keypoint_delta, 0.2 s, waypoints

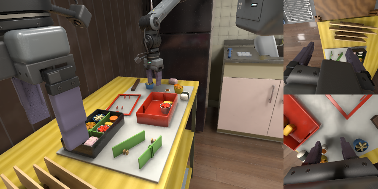R 39 333 882, 0 100 -1, -65 1 76, 54. L -131 128 208, 0 100 0, -78 0 62, 94. Base. Camera 1279, -3 41 91, 100 8 0

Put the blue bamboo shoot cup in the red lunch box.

R491503552506500506496500497 L500500500500501500500500500
